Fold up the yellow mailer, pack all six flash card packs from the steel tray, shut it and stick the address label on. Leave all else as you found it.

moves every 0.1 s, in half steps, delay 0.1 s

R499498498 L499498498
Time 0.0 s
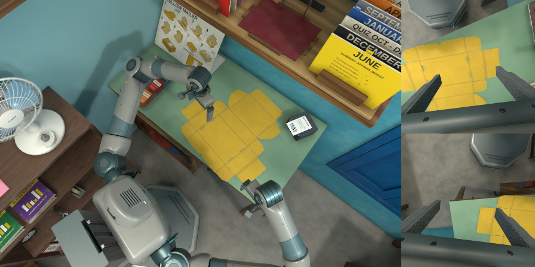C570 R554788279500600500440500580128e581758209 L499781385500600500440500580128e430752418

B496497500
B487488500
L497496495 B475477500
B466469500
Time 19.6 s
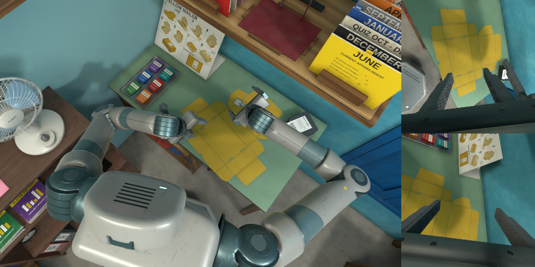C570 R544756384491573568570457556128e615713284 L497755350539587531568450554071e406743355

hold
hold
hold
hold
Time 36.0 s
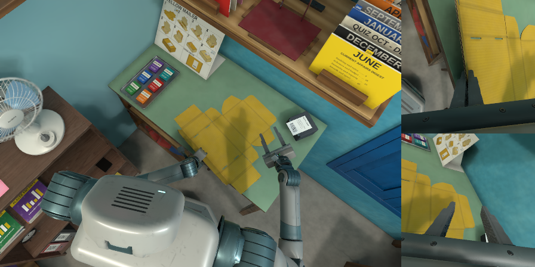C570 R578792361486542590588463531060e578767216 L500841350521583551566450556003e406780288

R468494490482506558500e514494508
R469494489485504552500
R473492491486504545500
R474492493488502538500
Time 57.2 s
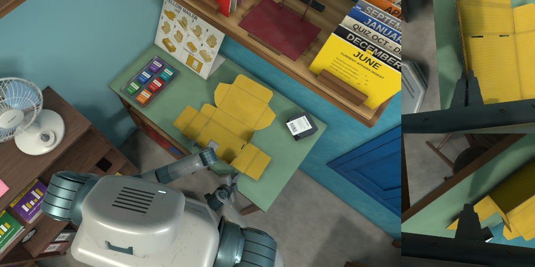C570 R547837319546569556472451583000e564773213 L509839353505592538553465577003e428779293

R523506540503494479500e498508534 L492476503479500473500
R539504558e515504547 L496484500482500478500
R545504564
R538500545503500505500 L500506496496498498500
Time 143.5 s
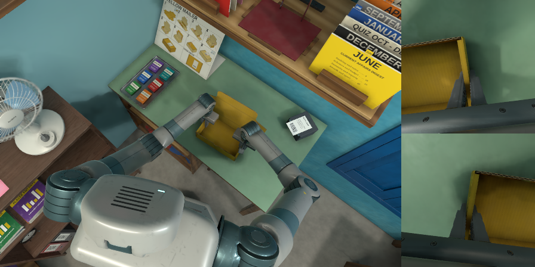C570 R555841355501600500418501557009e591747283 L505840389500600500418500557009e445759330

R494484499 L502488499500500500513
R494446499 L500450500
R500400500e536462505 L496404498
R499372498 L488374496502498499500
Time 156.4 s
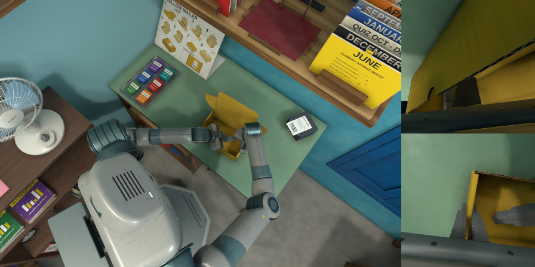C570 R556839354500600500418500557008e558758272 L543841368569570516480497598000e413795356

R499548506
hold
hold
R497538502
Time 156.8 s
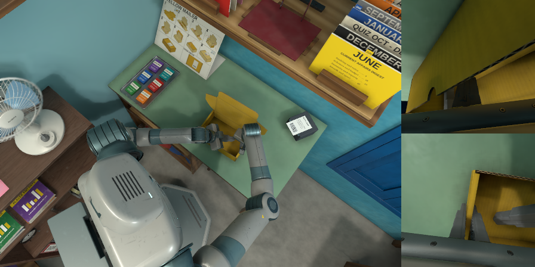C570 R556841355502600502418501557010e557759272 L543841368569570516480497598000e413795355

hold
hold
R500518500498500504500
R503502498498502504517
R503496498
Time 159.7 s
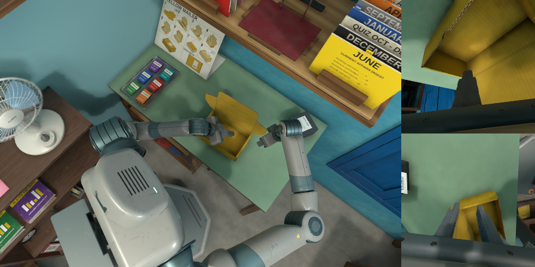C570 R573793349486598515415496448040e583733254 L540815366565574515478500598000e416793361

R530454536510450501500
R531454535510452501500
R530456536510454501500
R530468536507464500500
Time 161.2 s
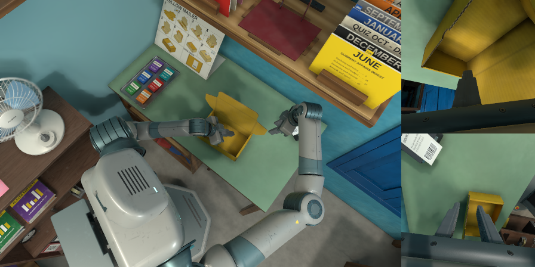C570 R583782361479597515442500418040e581723267 L540815366565574515478500598000e416793361

R496498493
hold
R498498497
hold
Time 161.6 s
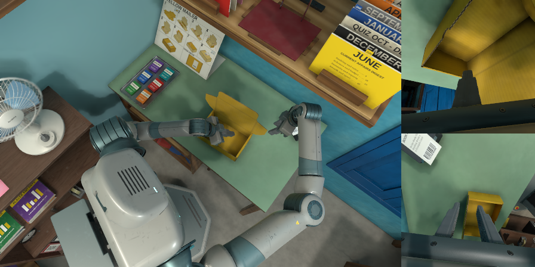C570 R582782360479597515442500418040e581723266 L540815366565574515478500598000e416793361

hold
Le503490527
Le501474558
L499496498e502458589
Le506446603
Le509438605
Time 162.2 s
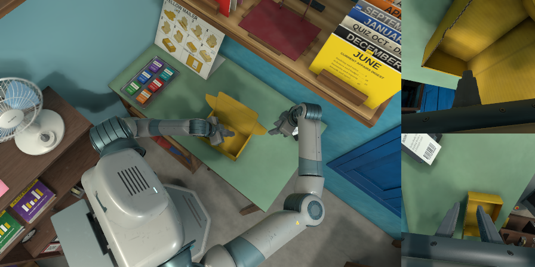C570 R582782360479597515442500418040e581723266 L540815366565574515478500598000e416790367

Le513434603
Le518432600
Le524430594
Le527430587
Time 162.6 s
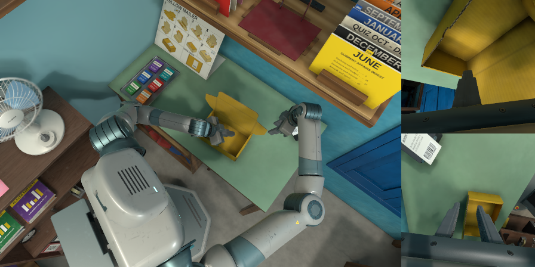C570 R582782360479597515442500418040e581723266 L540815366565574515478500597000e418781383

Le530430581
Le534430576
Le536430569
Le539430565
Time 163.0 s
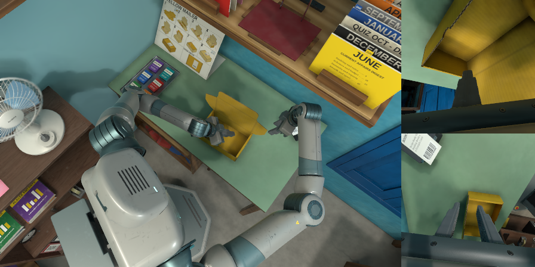C570 R582783360479597515442500418040e581723266 L540815366565574515478500597000e422770396

Le540430560
Le542430556
Le544432551
Le546432547
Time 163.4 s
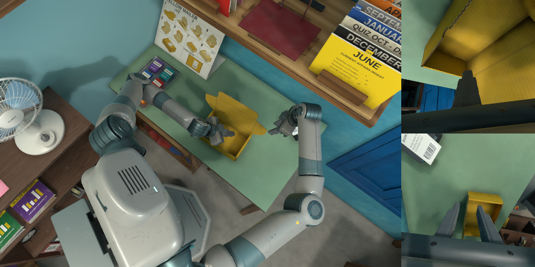C570 R582782360479597515442500418040e581723266 L540815366566574515478500597000e428760405

Le537448533
hold
L497500499
hold
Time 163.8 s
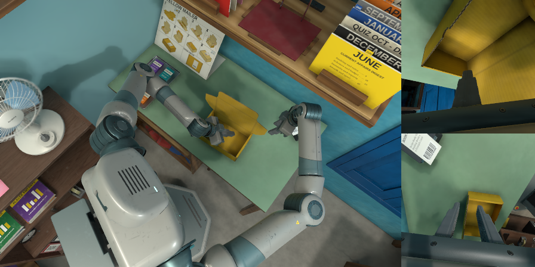C570 R582783360479597515442500418040e581723266 L540815366566574515478500598000e433752411

hold
hold
hold
L463496516497486507540
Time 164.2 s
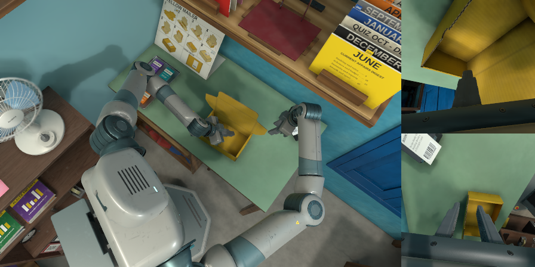C570 R582782360479597515442500418040e581723266 L540815366565574515478500598000e433751411

L426494537491474513540
L394492553490462518540e443468519
L383490557487458520527e440458521
L379490560488456522500e438454522
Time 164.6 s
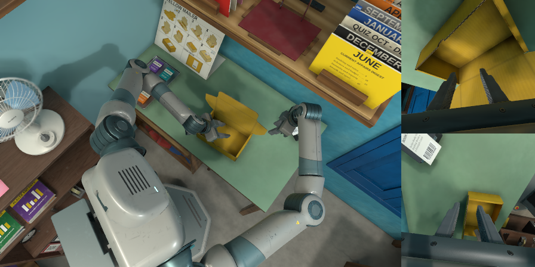C570 R582783360479597515442500418040e581723266 L529815372558579520465502594067e428749413

L379490560488456522500e436452519
L377490561488456522500e433448518
L376490559488458522500
L379492562487460520500
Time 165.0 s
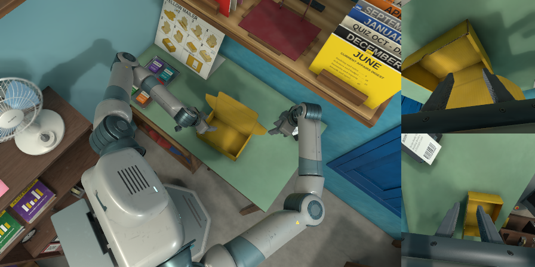C570 R582783360479597515442500418040e581723266 L511813382543586526444503583068e418741416

L380492564488462519500
L381494570489468516500
L384492575492472514500
L389494582493478511500
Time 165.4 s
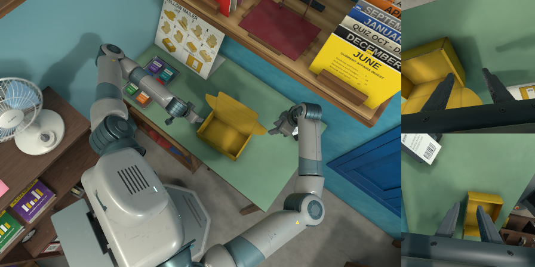C570 R582782360479597515442500418040e581723266 L492813393529592527428502570068e405731418

L391496585495484510500
L393498593
L396498598
L397500603
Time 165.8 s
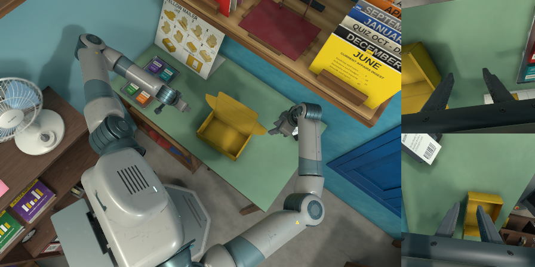C570 R582782360479597515442500418040e581723266 L475812407522594527423500563068e391716418

L398500604500502500500
L399500606
L400500608500504500500
L400504608501504502500
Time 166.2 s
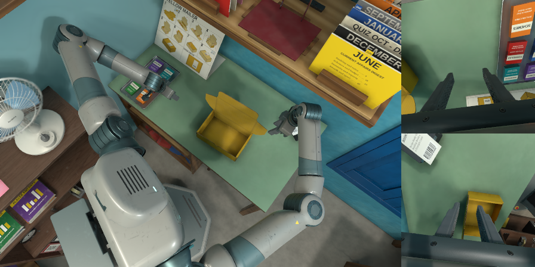C570 R582782360479597515442500418040e581723266 L460813424522594526423500564068e379700414

L402510607501504502500
L403522606500504500500
L407532601500504500500
L421542585
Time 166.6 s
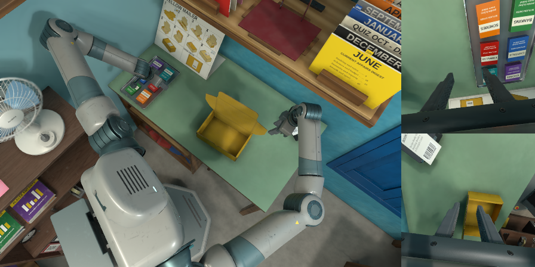C570 R582782360479597515442500418040e581723266 L445816441522594525425500566068e374690411

L439546564
L462534538503502501500
L481518519
hold
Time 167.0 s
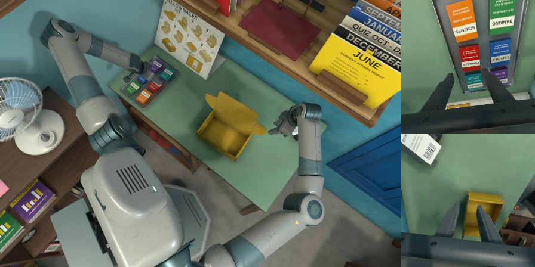C570 R582783360479597515442500418040e581723266 L436822451523594525426500567068e374690412

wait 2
L498498497
L498504497
L496534498
L494566499
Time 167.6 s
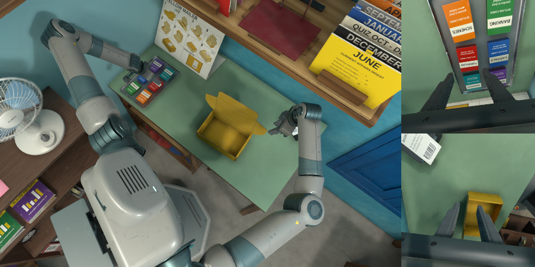C570 R582783360479597515442500418040e581723266 L435823452523594526426500567068e374691412

L494590499
L494594499
L496570498
L498542497
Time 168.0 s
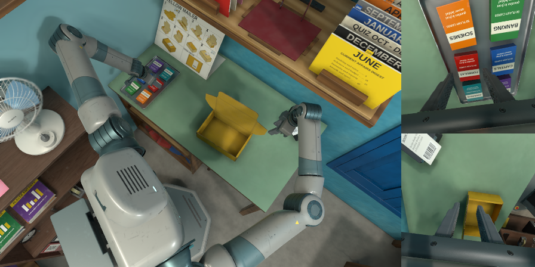C570 R582783360479597515442500418040e581723266 L435835453523594525426500567068e377700414

L500518496
hold
L501500497
L501498497500500500460
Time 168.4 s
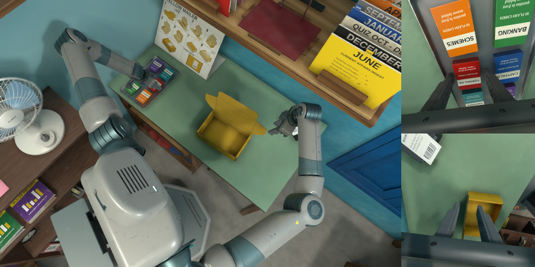C570 R582782360479597515442500418040e581723266 L435841453523594525426500567068e379705414

L501498497500500500460
L501498497500500500460
L501498497500500500490
L500498496500500500490
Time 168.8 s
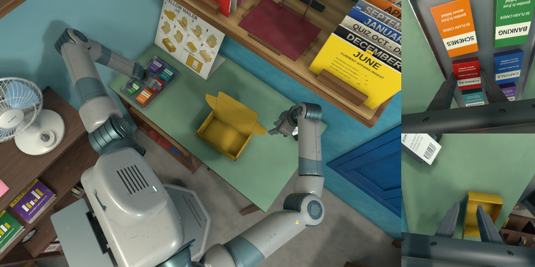C570 R582783360479597515442500418040e581723266 L435841453522594525426500567054e379705414

L498498497500500500490
L500492496
L505456490
L513414483
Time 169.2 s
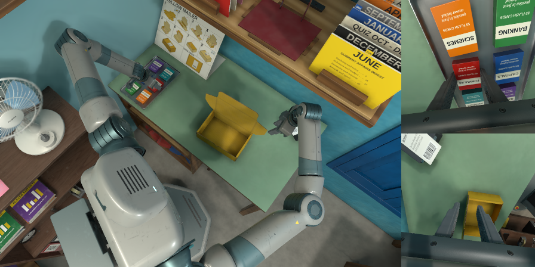C570 R582783360479597515442500418040e581723266 L435840453522594525426500567054e379705414

L528386466502498499500
L541384446
L562400426e479458489
L574420411500498500500
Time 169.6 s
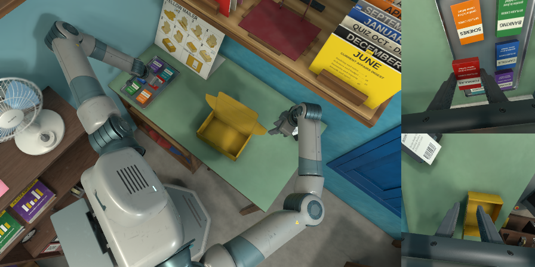C570 R582782360479597515442500418040e581723266 L439824447522594526425499566054e376695413

L588442400499496498500
L594460391
L600474388499496498500
L602480384500496500500
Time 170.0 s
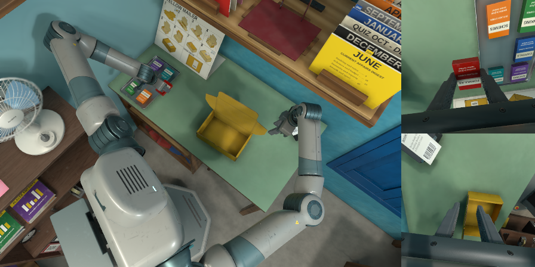C570 R582783360479597515442500418040e581723266 L453816432522594526424500565054e375693412

L604484383500494500500
L604484383
L604486387500496500500
L606488391500496500500
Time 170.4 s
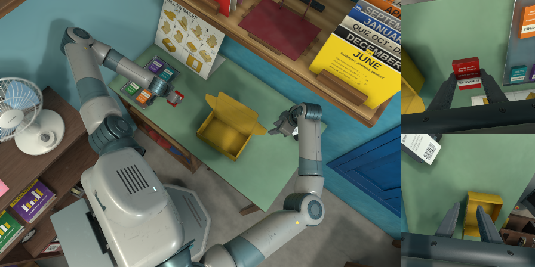C570 R582783360479597515442500418040e581723266 L468814414521594527422500563054e383705416

L611490395
L614492400502496499500
L620494405502496499500e638616505
L623496411
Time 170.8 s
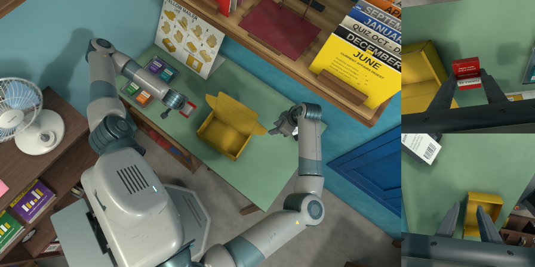C570 R582783360479597515442500418040e581723266 L486813398520594527421500561054e398723418

L629498416500496500500
L632500421500496500500
L635502425
L636504426e661570463
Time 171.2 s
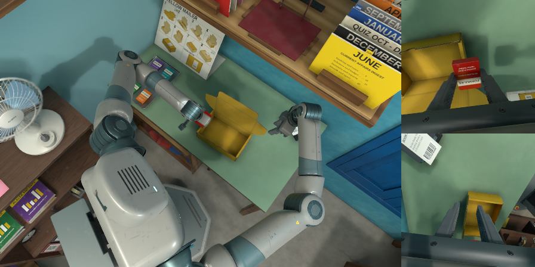C570 R582783360479597515442500418040e581723266 L506813385520594527420499559054e421740417

L638504430502498499500e658558458
L633506433501496497500e649548451
L613514443
L586522456
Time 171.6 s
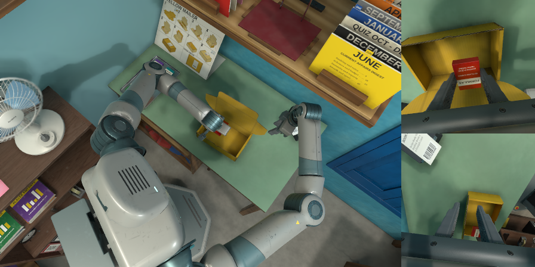C570 R582783360479597515442500418040e581723266 L527814374519594528419499558054e446750410

L550520471
hold
L507502493500500500500
hold
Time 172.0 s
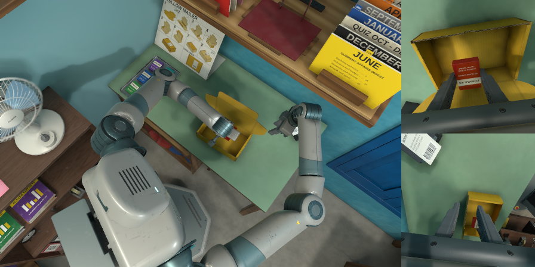C570 R582782360479597515442500418040e581723266 L535817370520594528418500557054e456754405

L501498497
hold
L501504497
L499534498
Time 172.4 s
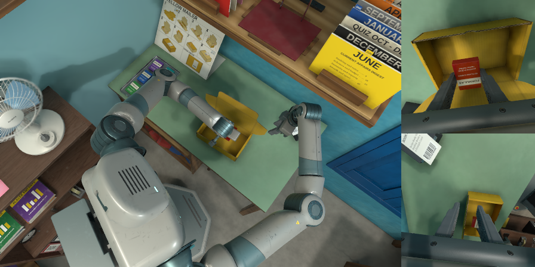C570 R582783360479597515442500418040e581723266 L536817370519594528418500557054e457754405

L499570498
L496596498e489534479
L499604498e490534476
L498592497
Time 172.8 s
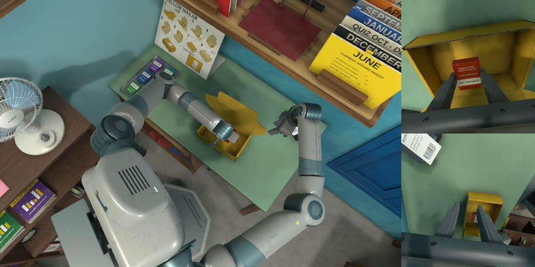C570 R582783360479597515442500418040e581723266 L536828370519594528418499557054e456758403

L498574497
L500548496
L501526497500500500515
L499512498500500500514
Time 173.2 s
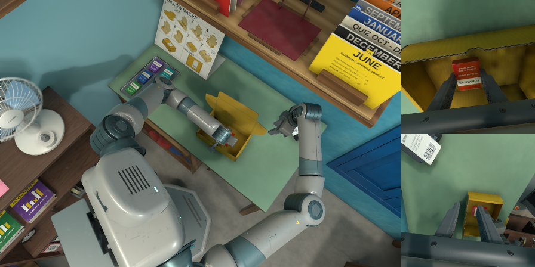C570 R582783360479597515442500418040e581723266 L536840370519594528418500557056e454762399

hold
hold
L499490498
L499450498
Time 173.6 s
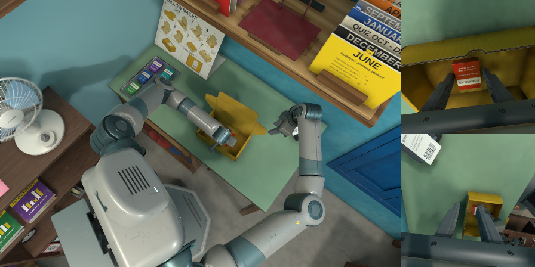C570 R582783360479597515442500418040e581723266 L536841370519594528418500557068e454763399

L499402498e513466525
L499366498e519450533
L494356502e516444537
L458388517e479450542
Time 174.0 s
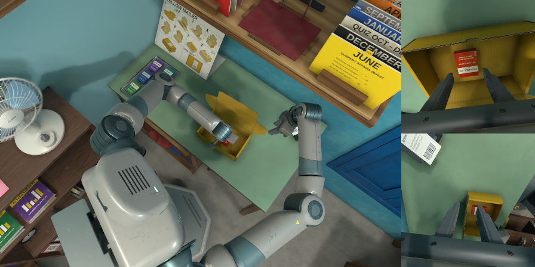C570 R582783360479597515442500418040e581723266 L536827370520594528418500557068e455759402

L419428537e431454548
L384462552e391454552
L367478560501502502500
L364484562
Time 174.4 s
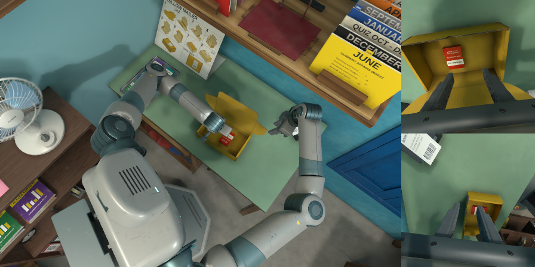C570 R582783360479597515442500418040e581723266 L524815376520594528418500557068e447751409

L364486562
L364486562
L364488562500500500500
L365490564
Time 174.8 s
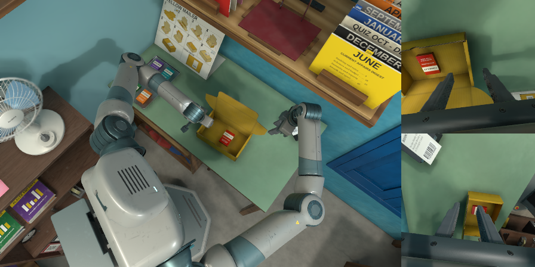C570 R582782360479597515442500418040e581723266 L503813386520594528419500558068e424742416

L366492565500502500500
L367492567
L367494567
L367496567
